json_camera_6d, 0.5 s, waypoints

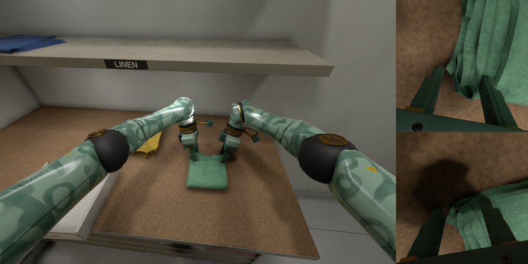R 107 101 649, -22 82 53, -10 52 -85, 45. L -11 95 656, 20 84 50, -10 52 -85, 45. Base. Head 6 40. Camera 515, 0 -76 -65
{"right": {"position": [0.107, 0.101, 0.649], "rotation": [0.970, 0.242, 0.038, -0.097, 0.523, -0.847], "gripper": 0.045}, "left": {"position": [-0.011, 0.095, 0.656], "rotation": [0.975, -0.122, -0.186, -0.096, 0.523, -0.847], "gripper": 0.045}, "base": [0.000, 0.000, 0.000], "head": [0.098, 0.701]}

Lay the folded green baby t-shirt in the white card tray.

{"right": {"position": [0.107, 0.108, 0.645], "rotation": [0.968, 0.248, 0.033, -0.094, 0.485, -0.869], "gripper": 0.032}, "left": {"position": [-0.011, 0.100, 0.651], "rotation": [0.975, -0.127, -0.181, -0.096, 0.498, -0.862], "gripper": 0.032}, "base": [0.000, 0.000, 0.001], "head": [0.098, 0.701]}
